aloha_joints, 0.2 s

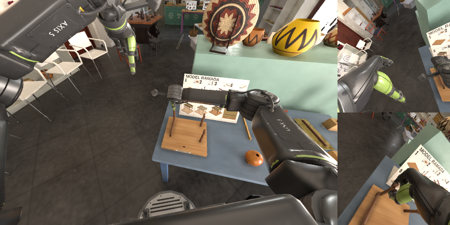R joints 79 27 -91 90 -138 82 -91, 582 -116 928, 2 -1 -100, 94 -34 2, 2, tips 16 35 123, 16 60 124, 7 45 63, -10 43 56, -21 40 53. L joints 106 22 -71 88 -110 100 -118, 533 58 1236, 0 0 -100, -100 0 0, 96, tips 15 12 123, 21 -106 124, 4 -106 125, -13 -107 122, -28 -104 102. Torso joints 455. Base. Head -8 48. Camera 102 -11 1422, 66 -9 -74, -14 -99 0
[1.855, 0.378, -1.235, 1.540, -1.919, 1.747, -2.067, 1.00, 0.015, 0.012, 0.123, 0.021, -0.106, 0.124, 0.004, -0.106, 0.125, -0.013, -0.107, 0.122, -0.028, -0.104, 0.102, 1.379, 0.471, -1.590, 1.576, -2.417, 1.423, -1.591, 0.02, 0.016, 0.035, 0.123, 0.016, 0.060, 0.124, 0.007, 0.045, 0.063, -0.010, 0.043, 0.056, -0.021, 0.040, 0.053, 0.455, 0.000, 0.000, 0.000, -0.140, 0.832]

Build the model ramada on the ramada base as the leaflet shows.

[1.855, 0.378, -1.235, 1.541, -1.918, 1.747, -2.067, 1.00, 0.015, 0.012, 0.123, 0.021, -0.106, 0.124, 0.004, -0.106, 0.125, -0.013, -0.107, 0.122, -0.028, -0.104, 0.102, 1.371, 0.470, -1.595, 1.572, -2.425, 1.414, -1.586, 0.00, 0.017, 0.047, 0.119, 0.018, 0.048, 0.120, 0.007, 0.044, 0.063, -0.010, 0.043, 0.056, -0.020, 0.040, 0.053, 0.455, 0.000, 0.000, 0.001, -0.140, 0.832]
